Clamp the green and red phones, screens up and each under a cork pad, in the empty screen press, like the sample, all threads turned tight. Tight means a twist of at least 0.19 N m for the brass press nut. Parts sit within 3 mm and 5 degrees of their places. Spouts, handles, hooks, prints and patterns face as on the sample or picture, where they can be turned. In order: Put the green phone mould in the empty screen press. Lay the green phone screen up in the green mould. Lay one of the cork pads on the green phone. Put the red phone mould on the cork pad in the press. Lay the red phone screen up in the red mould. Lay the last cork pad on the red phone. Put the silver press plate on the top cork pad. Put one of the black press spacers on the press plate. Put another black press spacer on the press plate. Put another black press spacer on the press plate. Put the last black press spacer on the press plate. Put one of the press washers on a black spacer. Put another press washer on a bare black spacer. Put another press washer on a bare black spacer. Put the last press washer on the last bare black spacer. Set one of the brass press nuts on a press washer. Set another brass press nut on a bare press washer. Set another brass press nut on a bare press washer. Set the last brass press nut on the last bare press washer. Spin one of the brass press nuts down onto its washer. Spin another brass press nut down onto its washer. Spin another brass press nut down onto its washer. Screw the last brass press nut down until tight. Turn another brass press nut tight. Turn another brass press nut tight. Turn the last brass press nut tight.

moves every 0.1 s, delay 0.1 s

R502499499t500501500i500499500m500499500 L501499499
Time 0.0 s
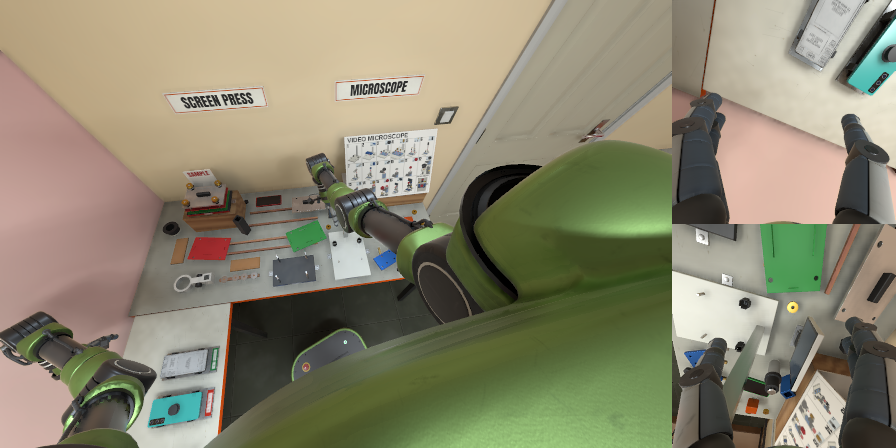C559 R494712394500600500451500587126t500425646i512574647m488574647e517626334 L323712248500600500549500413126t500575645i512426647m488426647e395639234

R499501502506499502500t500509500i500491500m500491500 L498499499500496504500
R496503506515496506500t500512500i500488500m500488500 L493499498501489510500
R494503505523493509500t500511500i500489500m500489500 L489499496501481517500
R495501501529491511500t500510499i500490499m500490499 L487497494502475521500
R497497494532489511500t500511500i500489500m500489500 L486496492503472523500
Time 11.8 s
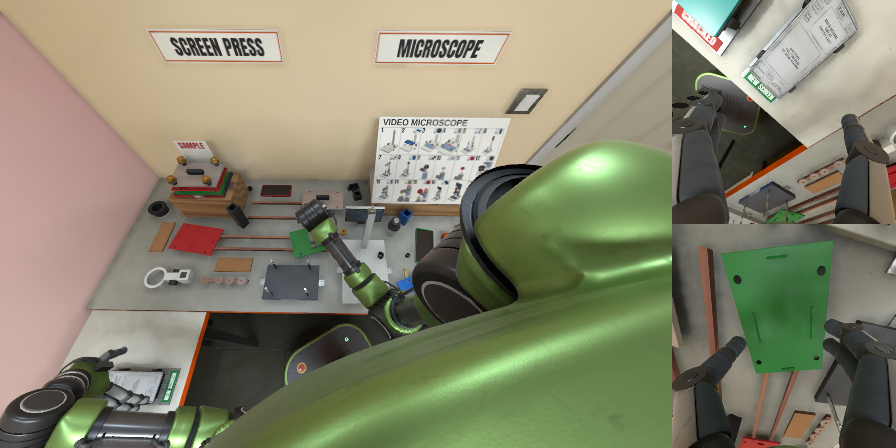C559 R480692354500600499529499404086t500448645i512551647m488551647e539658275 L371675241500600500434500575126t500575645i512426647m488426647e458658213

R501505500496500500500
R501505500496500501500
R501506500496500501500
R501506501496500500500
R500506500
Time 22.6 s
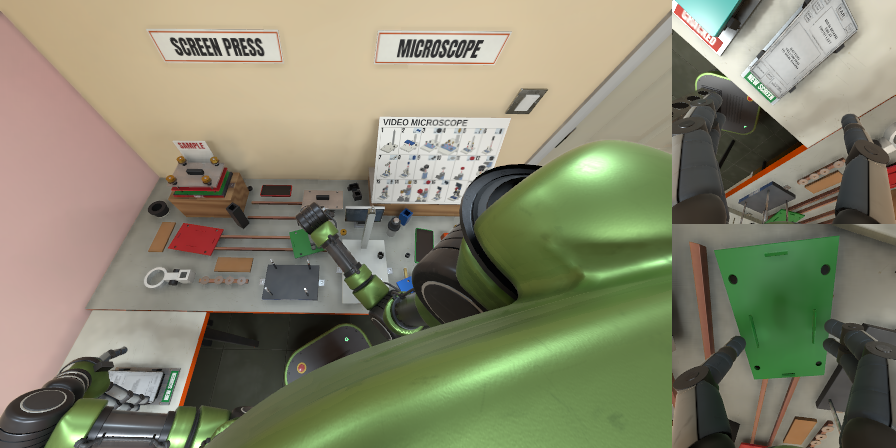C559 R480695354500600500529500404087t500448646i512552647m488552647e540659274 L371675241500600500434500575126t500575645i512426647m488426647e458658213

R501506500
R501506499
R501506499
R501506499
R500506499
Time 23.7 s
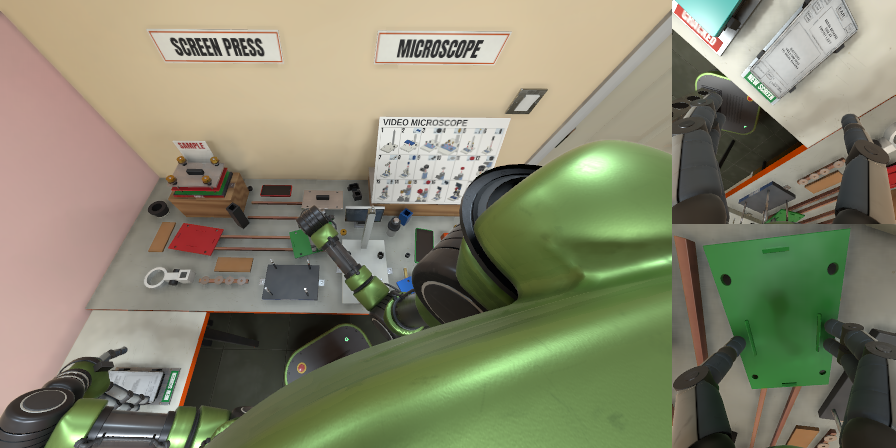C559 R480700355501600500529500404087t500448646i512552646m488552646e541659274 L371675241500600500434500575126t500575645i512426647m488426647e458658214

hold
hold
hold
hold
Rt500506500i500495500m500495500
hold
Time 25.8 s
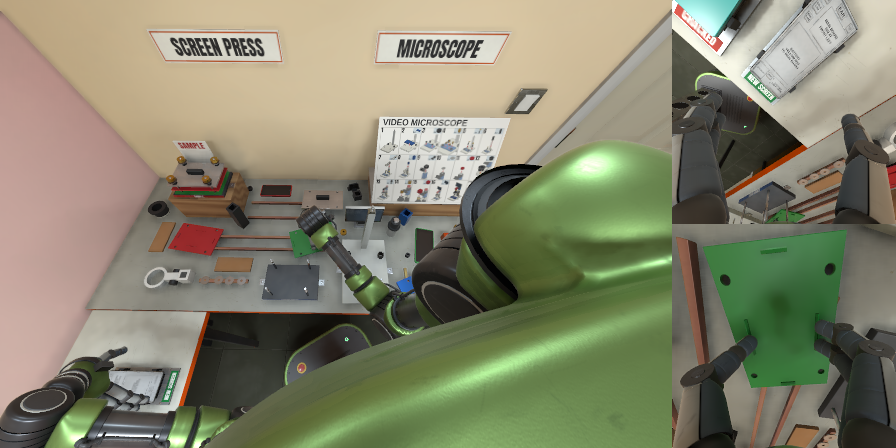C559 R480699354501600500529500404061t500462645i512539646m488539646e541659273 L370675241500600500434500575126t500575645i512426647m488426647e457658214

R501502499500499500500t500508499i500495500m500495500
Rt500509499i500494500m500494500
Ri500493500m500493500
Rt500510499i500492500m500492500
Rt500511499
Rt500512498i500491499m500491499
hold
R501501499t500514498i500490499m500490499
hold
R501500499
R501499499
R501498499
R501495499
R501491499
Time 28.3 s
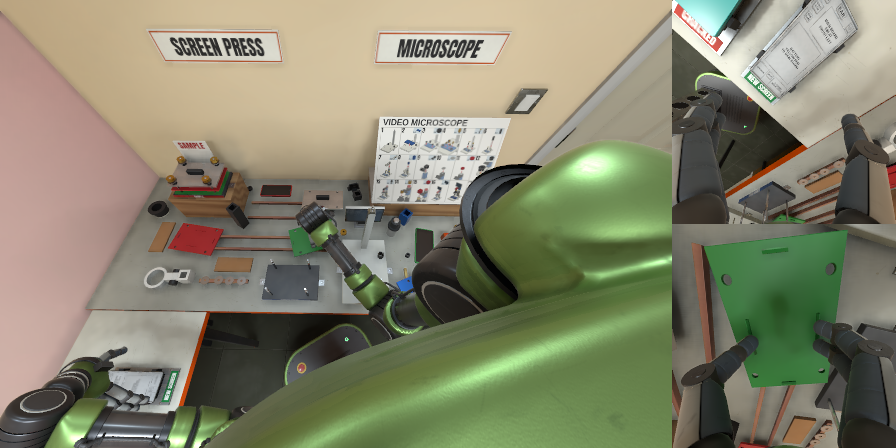C559 R480693354501600500529500404060t500462645i512540647m488540646e540659274 L371675241500600500434500575126t500575645i512426647m488426647e458658213

R484443466500512500500
R478448454499513500500
R472460443499514500500
R469472437499514500500
R468487435500514500500
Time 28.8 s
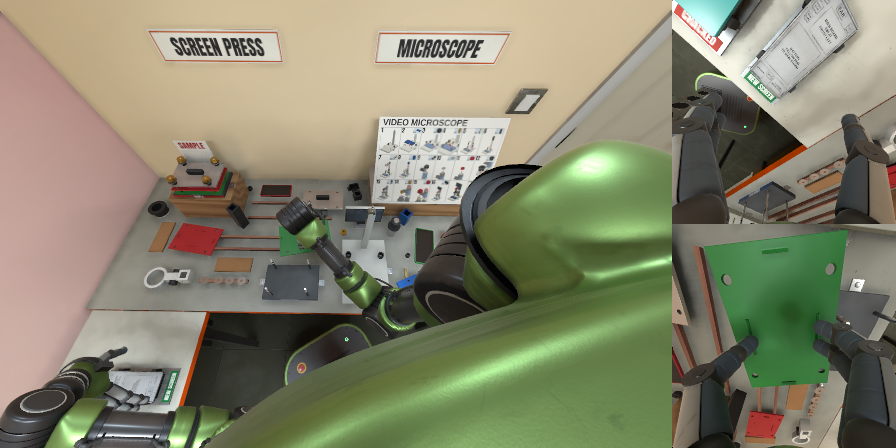C559 R473673341501600500515500401060t500463645i512540647m488540646e535658276 L371675241500600500434500575126t500575645i512426647m488426647e458658213

R471499439500512500500
R478512453500509500500
R486520469499506500500
R493518484
R498511492
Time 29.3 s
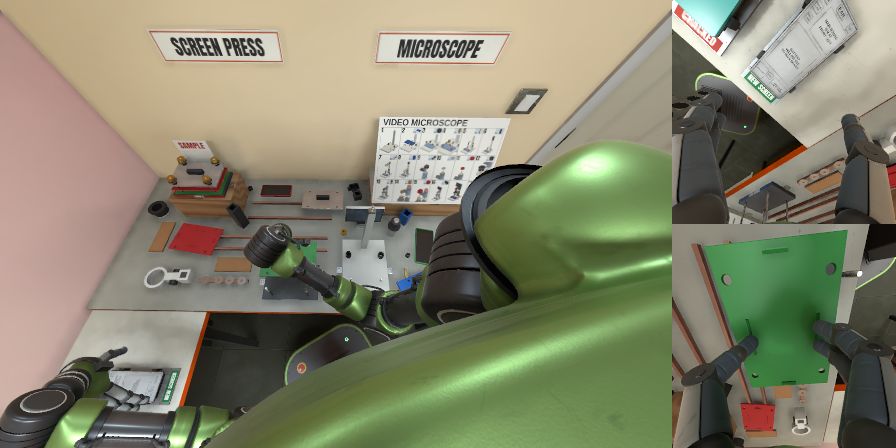C559 R463673321501600500500500400060t500463645i512540647m488540646e533658274 L371675241500600500434500575126t500575645i512426647m488426647e458658214

R500504497
hold
hold
hold
R501497490
R500496481
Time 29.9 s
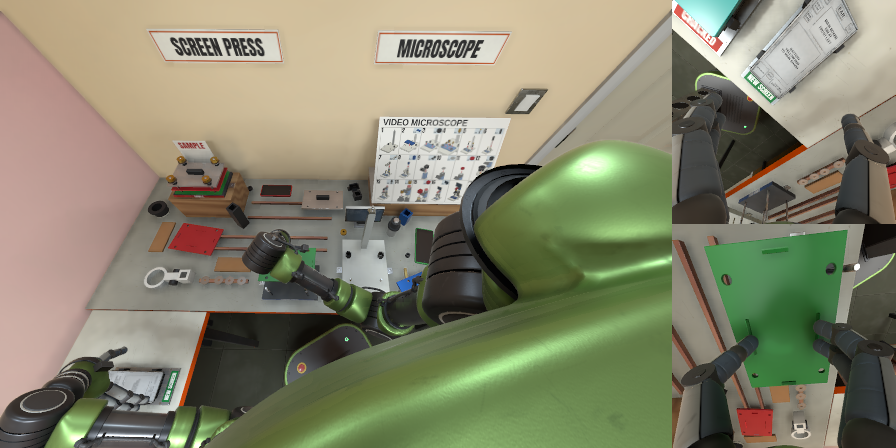C559 R462676319501600499499499400060t500463645i512540647m488540646e534658273 L371675241500600500434500575126t500575645i512426647m488426647e458658214

R500499476
R500503478
R501504485
hold
hold
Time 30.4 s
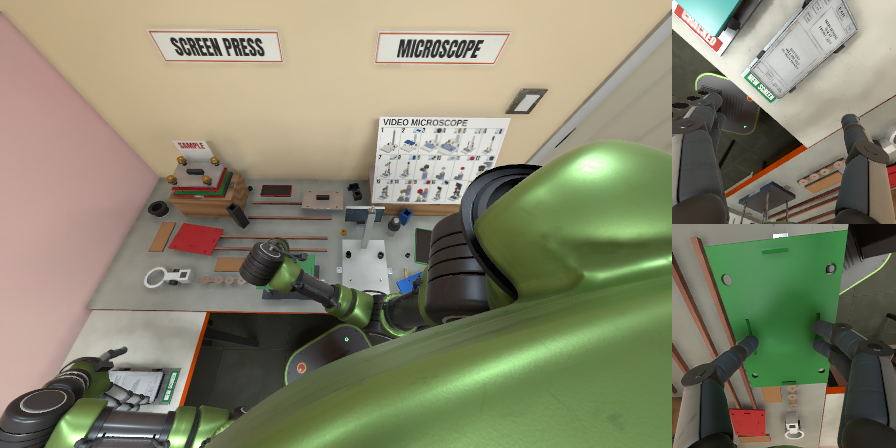C559 R462676312501600500499500400060t500463645i512540647m488540646e535658272 L371675241500600500434500575126t500575645i512426647m488426647e458658214

R501500499
hold
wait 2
R501499499499501501500
R501501499
R502503500
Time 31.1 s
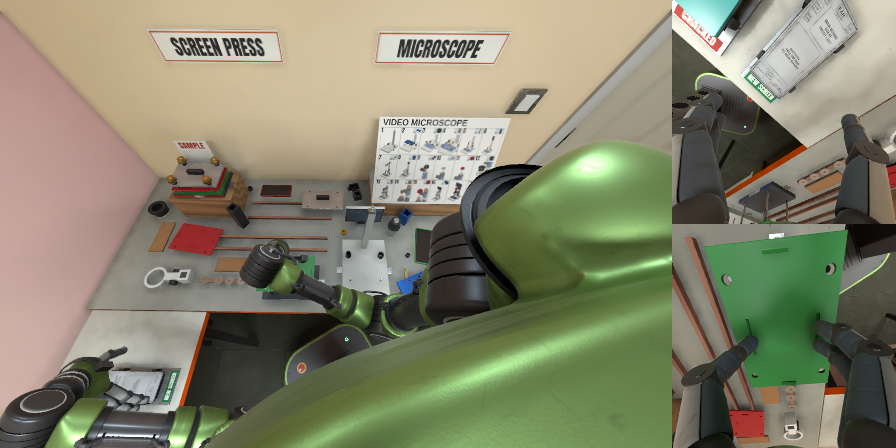C559 R462677311500600499499499400060t500463645i512540647m488540646e536658272 L371675241500600500434500575126t500575645i512426647m488426647e458658214

R502505500
R502506500
R501505499
hold
hold
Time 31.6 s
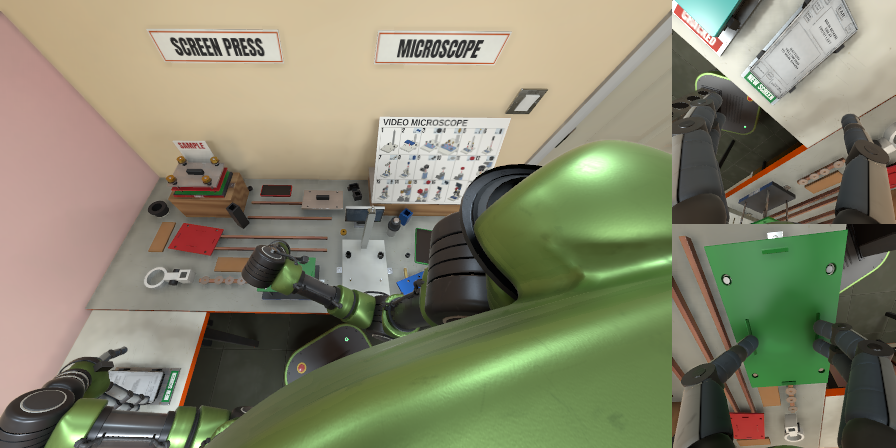C559 R462679311500600498498498400060t500463645i512540647m488540646e537658271 L371675241500600500434500575126t500575645i512426647m488426647e458658214

R501500500
hold
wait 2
R501508499
R501517499
R501526499
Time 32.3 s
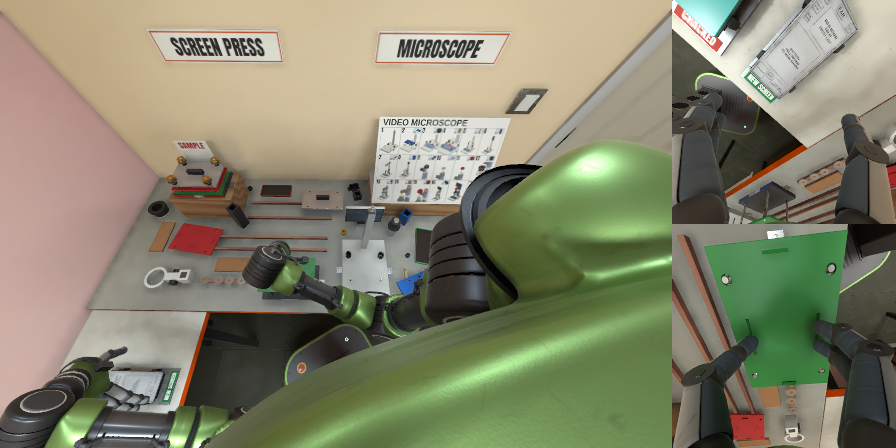C559 R462681311500600498498498400060t500463645i512540647m488540646e538659271 L371675241500600500434500575126t500575645i512426647m488426647e458658214

R501529499
R501531499
R501530499
R501528499
R501525499
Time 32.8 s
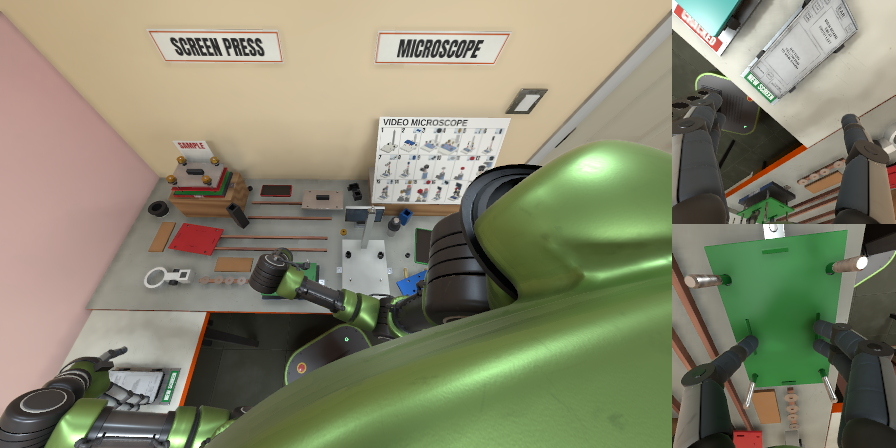C559 R462693311500600498498498400060t500463645i512540647m488540646e541659270 L371675241500600500434500575126t500575645i512426647m488426647e458658214

R501519500
R501514500
hold
hold
hold
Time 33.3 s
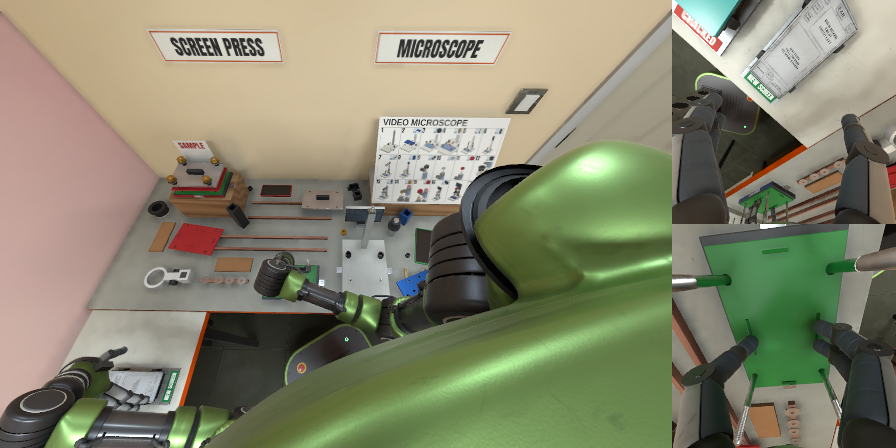C559 R462699311500600499498499400060t500463645i512540647m488540646e542659270 L371675241500600500434500575126t500575645i512426647m488426647e458658214

R501500499500499500500
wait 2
Rt500513498
Rt500508499i500493500m500493500
Rt500499500i500499500m500499500
R501498500t500493500i500504500m500504500
R501494500t500492500i500505500m500505500
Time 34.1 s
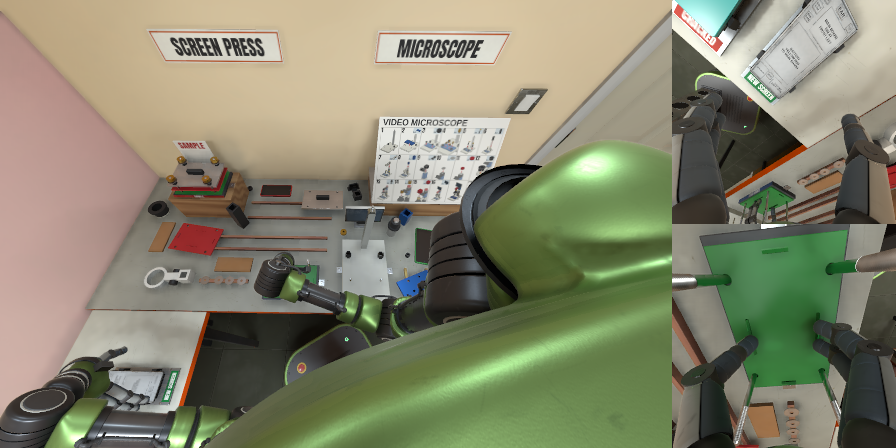C559 R462699311500600499499499400061t500462645i512540647m488540647e543659270 L371675241500600500434500575126t500575645i512426647m488426647e458658214

R501489500t500491500
R501480499t500496500i500502500m500502500
R501473499t500499500
R501466499
R501463500
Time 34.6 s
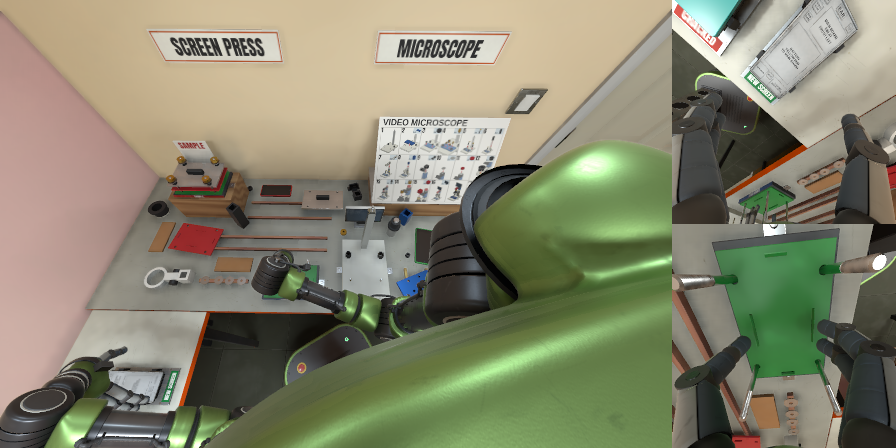C559 R462691311500600499499499400073t500454645i512544647m488544647e541659270 L371675241500600500434500575126t500575645i512426647m488426647e458658214

R501461500
R501463500
R501473499
hold
hold
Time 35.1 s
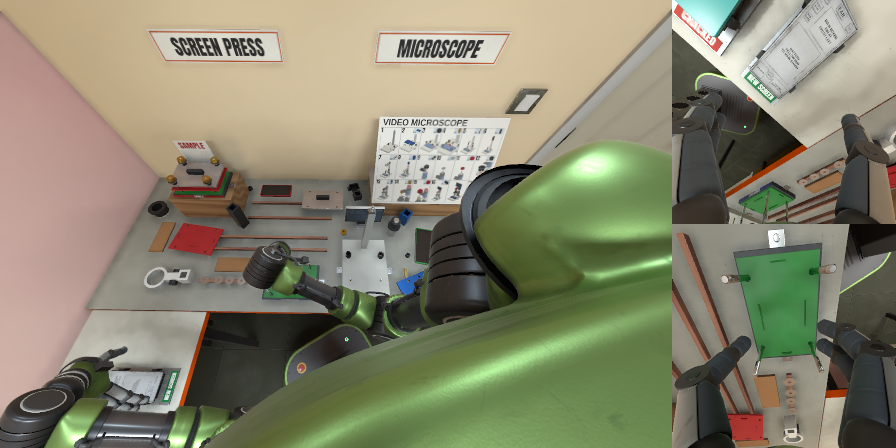C559 R462679311500600499499499400073t500454645i512544647m488544647e537658271 L371675241500600500434500575126t500575645i512426647m488426647e458658214

hold
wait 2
R501498500 L501498499
R501494500e501495500 L501494499e500495500
R501488500e501489500 L501488499e500489500
R501481499e501481500 L501481500e500481500
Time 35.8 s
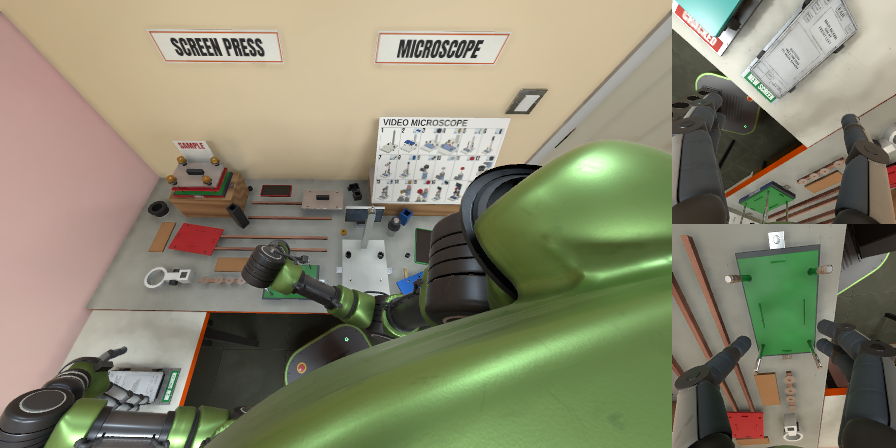C559 R462678311500600498499498400073t500454645i512544647m488544647e536658271 L371675241500600500434500575126t500575645i512426647m488426647e457658214

R501475499e500476500 L501474500e500476500
R502468499e499473500 L501468500e498473500
R501465499e498471501 L501465499e497472501
R501466500e499471500 L501466499e498471500
R501469500e500471500 L501468499e499471500
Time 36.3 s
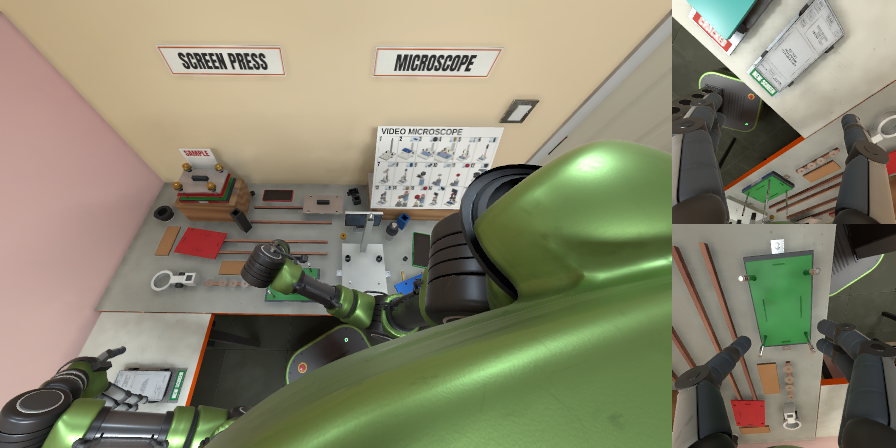C559 R462677311500600499499499400073t500454645i512544647m488544647e536660272 L370674241500600500434500575126t500575645i512426647m488426647e457660214

R501470499e501471500 L501470499e500471500
R502470499e500471500 L502470500e500471500
R502471499e501471500 L502471500e501471500
R501471499e501471500 L502471500e501471500
R501471499e501471500 L501470499e500471500
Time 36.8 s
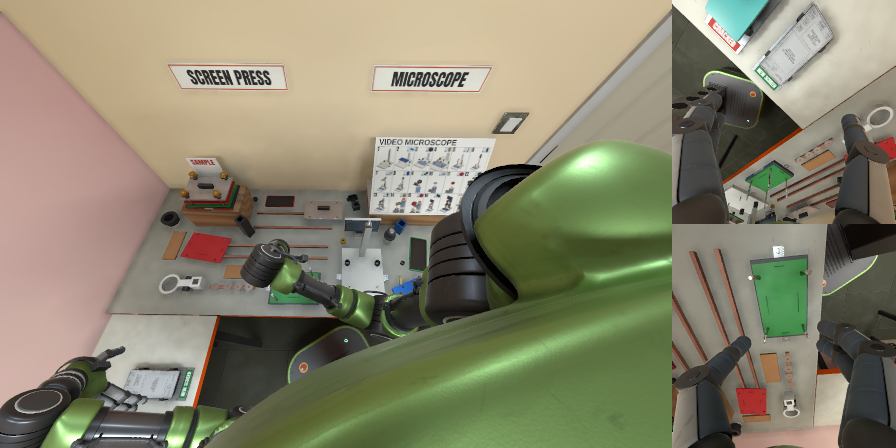C559 R462677311500600499499499400073t500454645i512544647m488544647e536658272 L371673241500600500434500575126t500575645i512426647m488426647e457658214

R501470499e500471500 L501470499e500471500
R501470500e500471500 L501470499e500471500
R501471500e500471500 L501471499e500471500
R501472500e501471500 L501471499e501471500
R501471499e501471500 L501470499e500471500
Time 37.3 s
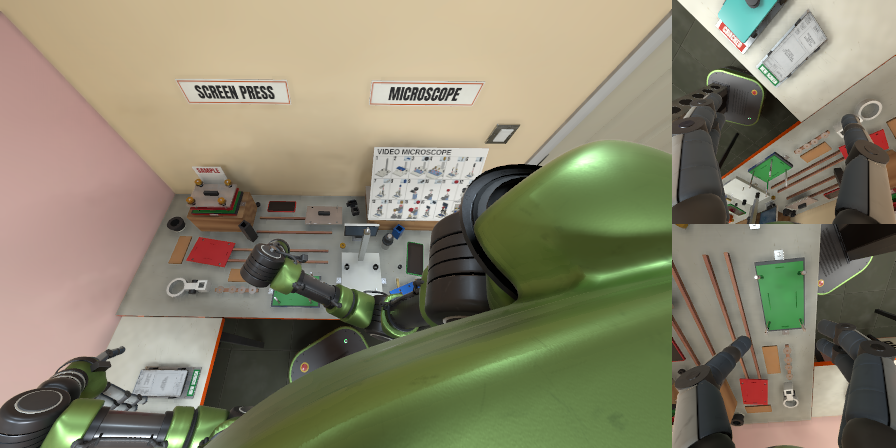C559 R462677311500600499499499400073t500454645i512544647m488544647e536660272 L371673241500600500434500575126t500575645i512426647m488426647e457660214

R502471499e501471500 L501471499e501471500
R502471499e501471500 L502471499e500471500
R502472499e501471500 L502472499e501471500
R501475499e502471499 L502475500e503471499
R501480499e503475499 L501480500e503474499
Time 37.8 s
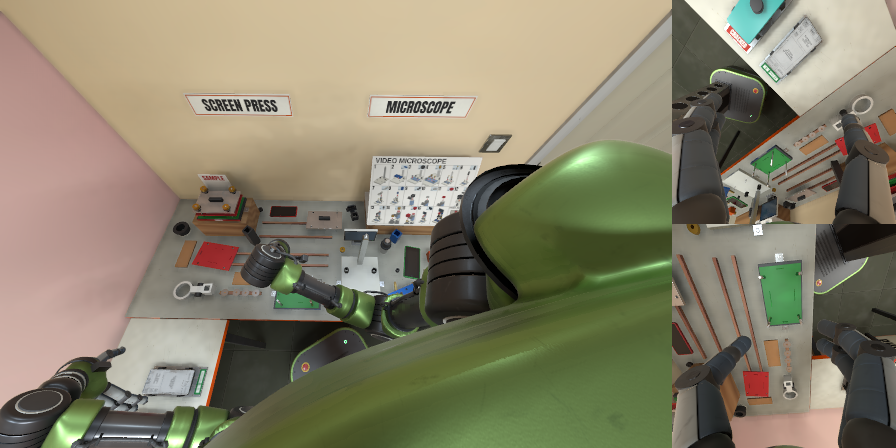C559 R462677311500600498499498400073t500454645i512544647m488544647e536658272 L371674241500600500434500575126t500575645i512426647m488426647e457658214

R501487499e502483499 L501487500e503482499
hold
hold
L501498499
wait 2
B500498500
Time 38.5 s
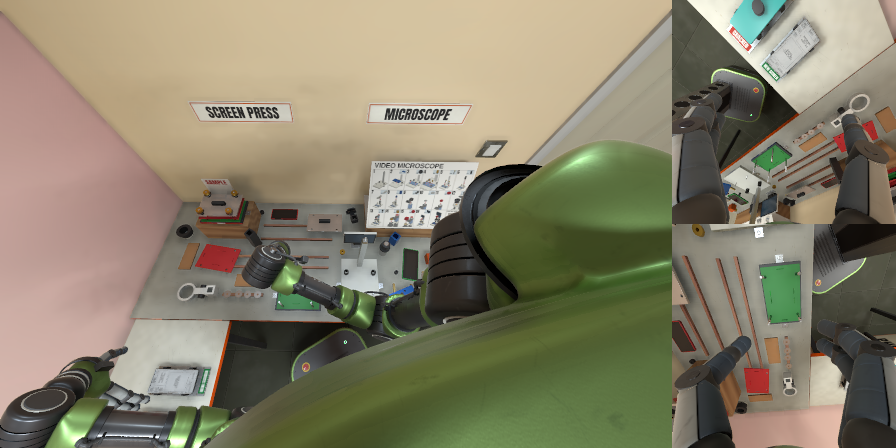C559 R462679311500600498499498400073t500454645i512544647m488544647e537658271 L371675241500600500434500575126t500575645i512426647m488426647e458658213

B498489500
B496473500
B493458500
B492448500
B491446500
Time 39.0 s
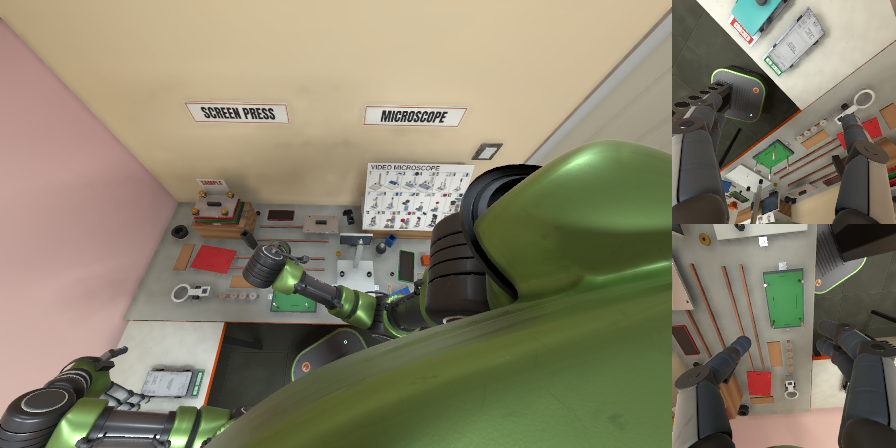C559 R464679312501600499499499400073t500454645i512544647m488544647e541659273 L373676242501600500434501575126t500575645i512426647m488426647e462658215

B492450500
B493462500
B496479500
R491500496
hold
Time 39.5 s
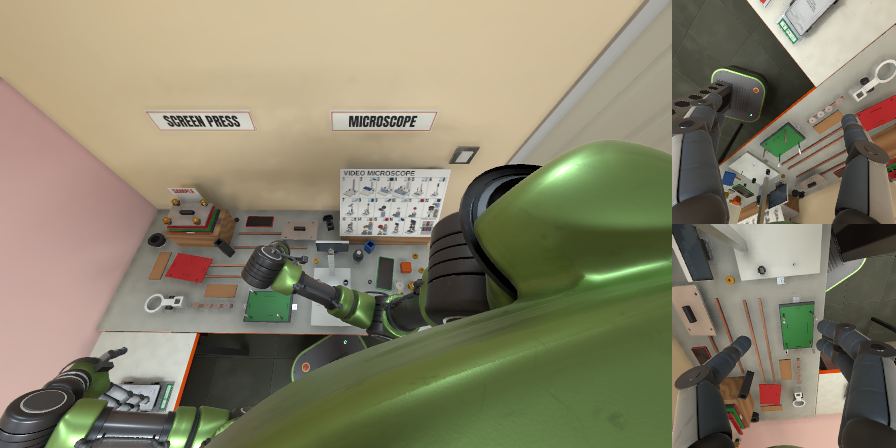C559 R460679310499600498499498400073t500454645i512544647m488544647e532658270 L368674240499600500434500575126t500575645i512426647m488426647e453658212

hold
hold
hold
hold
hold
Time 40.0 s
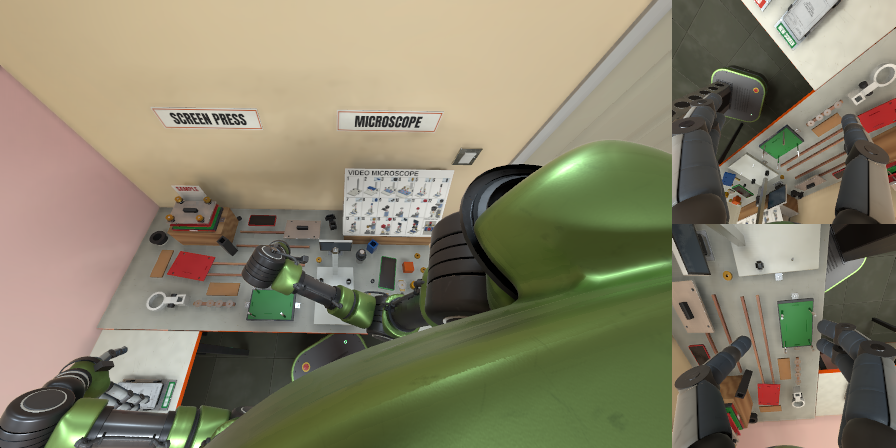C559 R463679311500600499499499400073t500454645i512544647m488544647e539658272 L371675241501600500434500575126t500575645i512426647m488426647e460658214

hold
hold
hold
hold
hold
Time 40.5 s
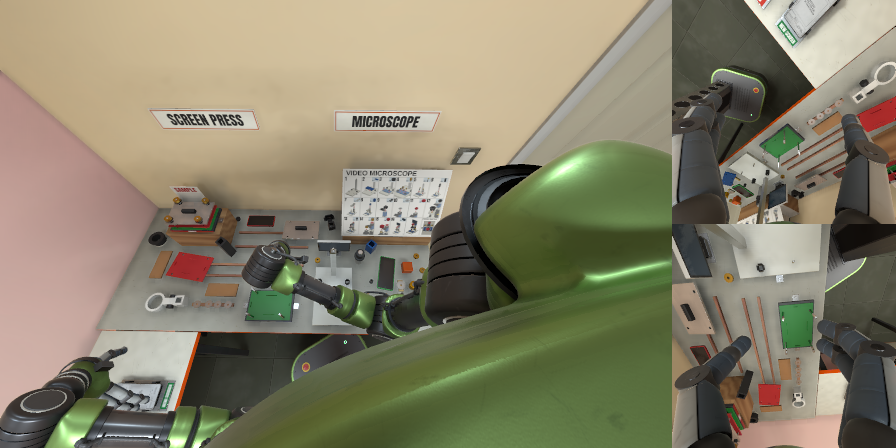C559 R462679311500600499499499400073t500454645i512544647m488544647e537658271 L371675241500600500434500575126t500575645i512426647m488426647e458658214

hold
R516507503500508501500t500498500i500503500m500503500
R529516506501516502500
R543524509503528505500
R551529510505537509500m500501500
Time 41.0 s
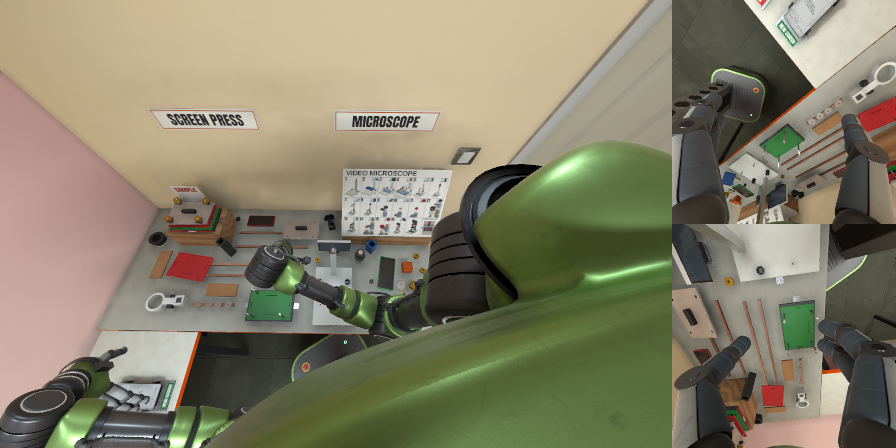C559 R465680312499600499493499400076t500453645i512546647m488546647e539659271 L371675241500600500434500575126t500575645i512426647m488426647e458658213

R554529510507543513500
R553529510507546516500
R551528509507547516500
R548527509506548516500
R547527509504548515500
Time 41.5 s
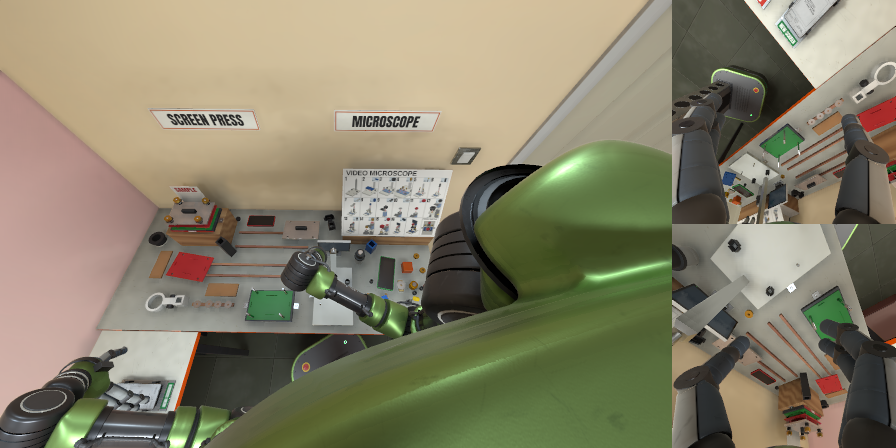C559 R485693317483598512437499422077t500452645i512547647m488547647e561657261 L370675241500600500434500575126t500575645i512426647m488426647e457658214

R548527509502549514500
R549529510500549512500
R552530511498549510500
R557533512497549508500
R562536513496547505500
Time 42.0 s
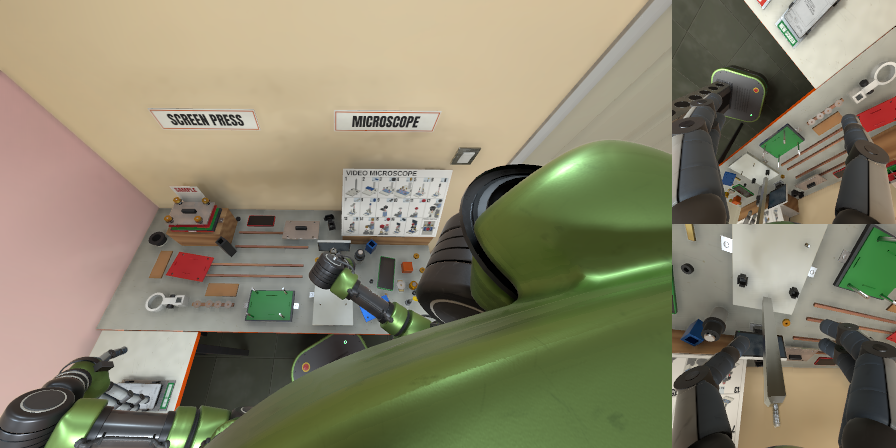C559 R502703321479594525405486471077t500452645i512547647m488547647e568654253 L370675241500600500434500575126t500575645i512426647m488426647e457658214

R566539515494537499500
R569541516491524493500
R571542518484512489500
R572542519478505488500
R572543519478502491500
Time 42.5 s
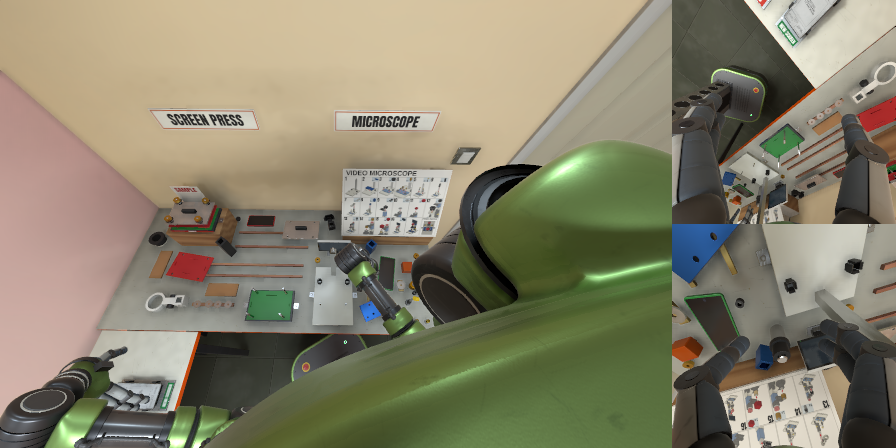C559 R527718327492597523402487517077t500452645i512547647m488547647e560654244 L370675241500600500434500575126t500575645i512426647m488426647e457658214

R572544518481500494500
R568547516488499497500
R562548514
R547546510
R532540507
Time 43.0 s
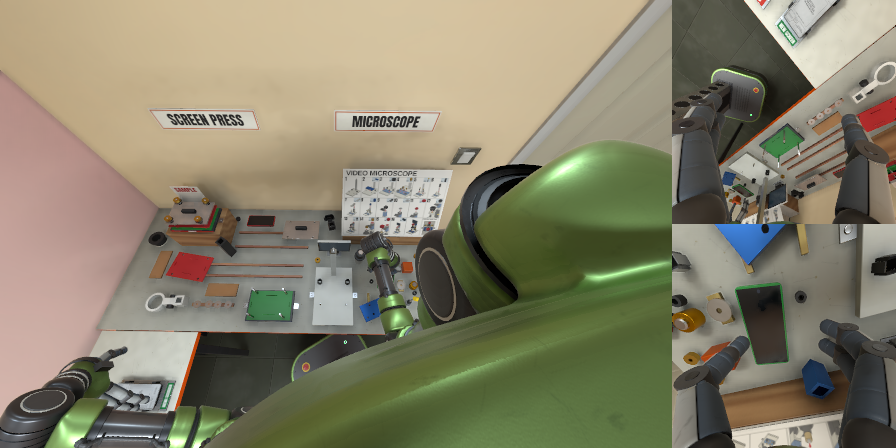C559 R554736333499600500402499521077t500452645i512547647m488547647e546658253 L370675241500600500434500575126t500575645i512426647m488426647e457658213

R517528504500499499500
hold
hold
hold
hold
